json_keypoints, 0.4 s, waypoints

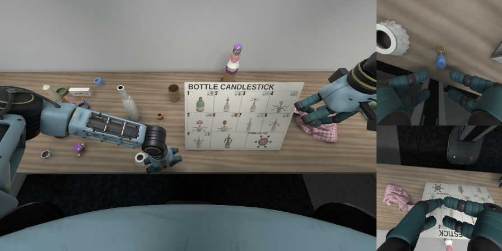R 333 -320 330, 0 0 -100, -9 100 0, 0, tips 1 1 132, 19 13 106, -19 13 106, -19 -13 105. L 309 96 29, -3 -1 -100, 38 -92 0, 30, tips 18 23 109, 19 -23 109, -19 -23 109, -19 23 109. Base. Head 0 60. Camera 119 -1 681, 50 0 -87, 0 -100 0
{"right": {"points": [332.7, -320.0, 450.5, 334.1, -329.8, 330.4, 332.3, -309.9, 330.5], "thumb": [1.2, 0.6, 132.2], "index": [18.6, 13.2, 105.9], "middle": [-18.6, 12.8, 105.6], "ring": [-18.6, -12.7, 105.5]}, "left": {"points": [312.7, 97.6, 148.5, 318.2, 73.0, 28.5, 299.2, 119.2, 28.6], "thumb": [18.5, 23.0, 109.2], "index": [18.6, -23.2, 109.2], "middle": [-18.6, -23.5, 109.1], "ring": [-18.6, 22.8, 108.9]}, "base": [0.0, 0.0, 0.000], "head": [0.001, 1.050]}

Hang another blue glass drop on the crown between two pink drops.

{"right": {"points": [332.5, -320.0, 450.5, 333.9, -329.7, 330.5, 332.1, -309.8, 330.5], "thumb": [1.2, 0.1, 132.9], "index": [18.6, 13.0, 105.7], "middle": [-18.6, 12.7, 106.2], "ring": [-18.6, -12.8, 105.4]}, "left": {"points": [317.9, 95.6, 110.2, 324.5, 71.1, -9.7, 305.0, 117.1, -9.8], "thumb": [18.4, 23.1, 109.1], "index": [18.6, -23.2, 109.1], "middle": [-18.6, -23.5, 109.0]}, "base": [0.1, 0.0, 0.000], "head": [0.001, 1.049]}
